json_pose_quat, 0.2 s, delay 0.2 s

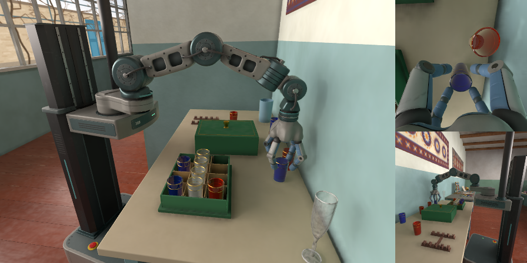R 726 48 75, 0 0 -100, 85 -53 0, 62, tips 0 -40 158, 40 0 157, 0 40 157, -40 0 157. Base. Camera 708 -690 481, -35 85 -39, 93 37 -2
{"arm": {"position": [0.726, 0.048, 0.075], "rotation": [0.000, 0.874, 0.486, 0.000], "gripper": 0.062, "thumb": [0.000, -0.040, 0.158], "index": [0.040, 0.000, 0.157], "middle": [0.000, 0.040, 0.157], "ring": [-0.040, 0.000, 0.157]}, "base": [0.000, 0.000, 0.000]}

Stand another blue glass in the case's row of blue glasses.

{"arm": {"gripper": 0.047, "thumb": [0.000, -0.031, 0.158], "index": [0.033, 0.000, 0.157], "middle": [0.000, 0.033, 0.157], "ring": [-0.034, 0.000, 0.157]}}
